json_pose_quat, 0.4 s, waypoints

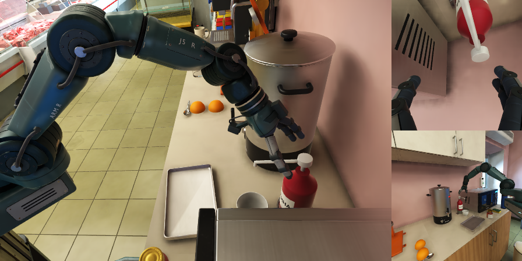R 528 -431 296, 26 -55 -79, 91 42 0, 97, tips 0 -56 122, 10 55 123, -10 55 123. Camera 178 -612 672, 44 64 -63, 76 -64 -13
{"arm": {"position": [0.528, -0.431, 0.296], "rotation": [0.270, 0.510, 0.799, -0.171], "gripper": 0.097, "thumb": [0.000, -0.056, 0.122], "index": [0.010, 0.055, 0.123], "middle": [-0.010, 0.055, 0.123]}}

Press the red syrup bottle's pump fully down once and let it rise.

{"arm": {"position": [0.530, -0.438, 0.296], "rotation": [0.273, 0.509, 0.798, -0.173], "gripper": 0.099, "thumb": [0.000, -0.057, 0.122]}}
